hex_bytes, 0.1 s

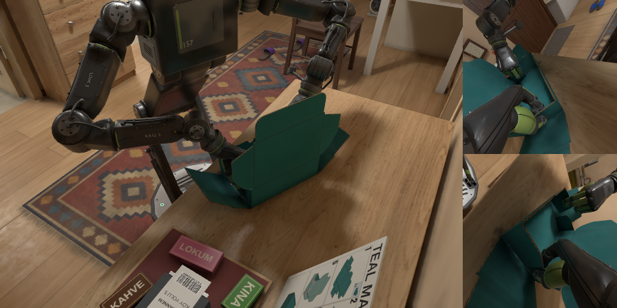R 8 714 667, 18 84 -51, 82 16 56, 0, tips 16 41 124, 23 54 125, 7 51 124, -10 43 56, -22 42 51. L 174 691 852, 12 99 -10, 82 -5 57, 0, tips 16 -41 124, 23 -53 125, 9 -53 124, -10 -40 62, -21 -40 56. Base. Camera 752, -2 67 75, 100 3 0

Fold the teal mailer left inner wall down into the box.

8068078057FA7647E6FFF8008008008008008008008008008008008008008008007CC7F383E802897805FFF8008008008008008008008008008008007F17F88017F1800800800
